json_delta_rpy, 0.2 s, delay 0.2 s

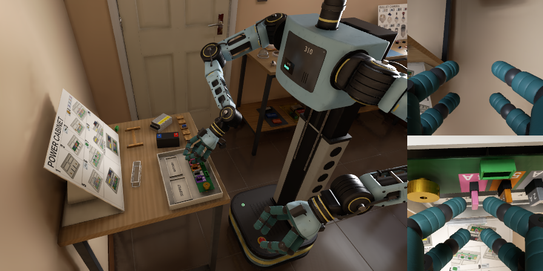R 500 -7 56, 74 8 -67, -4 100 7, 15, tips 19 -16 130, 19 15 130, -19 13 130, -19 -13 130. L 423 411 151, 76 -13 -64, 17 99 0, 30, tips 19 23 131, 19 -23 131, -19 -24 131, -19 23 131. Base. Camera 678 656 733, -25 -73 -64, -95 31 2

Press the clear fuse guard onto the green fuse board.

{"right": {"position": {"x": 3.0, "y": -11.4, "z": 18.6}, "rotation": {"roll": -0.2, "pitch": 0.2, "yaw": -3.4}, "grip": 0.14, "middle": {"middle_x": 0.0, "middle_y": 0.3, "middle_z": 1.1}}}
